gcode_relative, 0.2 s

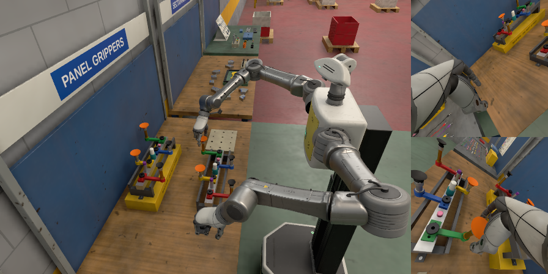R 680 -165 178, 0 -1 -100, 31 95 -1, 42, tips 12 10 134, 16 90 136, 7 48 75, -11 43 68. L 502 551 333, 0 0 -100, -98 20 0, 26, tips 14 -21 134, 16 -80 136, 7 -47 80, -11 -44 71. Base. Camera 372 1093 1134, 18 -79 -58, -98 -19 -5

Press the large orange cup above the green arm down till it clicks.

T1 G91 G1 X0.5 Y0.2 Z2.1 A0.0 B0.0 C0.0 S41.4
T1 M100 (thumb) 1.0 1.5 0.0
T1 M100 (middle) 0.0 0.1 1.0
T1 M100 (ring) 0.0 -0.6 1.1
T2 G91 G1 X0.0 Y0.0 Z0.0 A0.0 B0.0 C0.0 S26.3
